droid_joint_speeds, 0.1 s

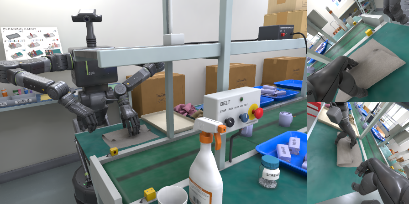R joints 92 54 -104 97 99 -39 -20, 515 -201 83, 0 1 -100, 57 82 0, 26, tips 15 26 125, 21 67 125, 4 67 125, -13 68 121, -28 69 109. L joints 90 15 -115 97 39 -66 101, 508 4 17, 3 0 -100, -100 3 -3, 83, tips 15 -1 125, 21 -98 126, 4 -99 125, -13 -97 121, -27 -96 106. Torso joints 248. Base. Camera 1483 -398 461, -83 48 -27, 51 86 -5

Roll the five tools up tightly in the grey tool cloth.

[0.00, 0.00, 0.00, 0.00, 0.00, 0.00, 0.00, 0.73, 0.000, 0.000, 0.000, 0.000, 0.000, 0.000, 0.000, 0.000, 0.000, 0.000, 0.000, 0.000, 0.000, 0.000, 0.000, 0.00, 0.00, 0.00, 0.00, 0.00, 0.00, 0.00, 0.29, 0.000, 0.000, 0.000, 0.000, 0.000, 0.000, 0.000, 0.000, 0.000, 0.000, 0.000, 0.000, 0.000, 0.000, 0.000, 0.000, 0.000, 0.000, 0.00]
